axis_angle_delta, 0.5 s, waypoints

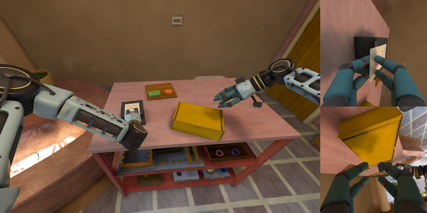R 610 -176 167, 9 69 -72, -92 33 20, 21, tips 19 -18 131, 19 18 131, -19 18 131, -19 -18 131. L 532 216 78, 81 36 -45, 41 19 89, 2, tips 18 9 131, 19 -10 131, -19 -9 131, -19 11 131. Base. Head 10 41. Camera 137 14 512, 74 13 -66, 17 -99 0

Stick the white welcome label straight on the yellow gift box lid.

right gripper: 2.2; thumb: 0.0 -0.1 0.1; index: 0.0 0.0 0.0; middle: 0.0 0.0 0.0; ring: 0.0 0.0 0.0
left gripper: 0.0; thumb: 0.0 -0.8 -0.3; index: 0.0 1.1 -0.4; middle: 0.0 1.1 -0.4; ring: 0.0 -1.1 -0.3
base: 0.0 0.0 0.0
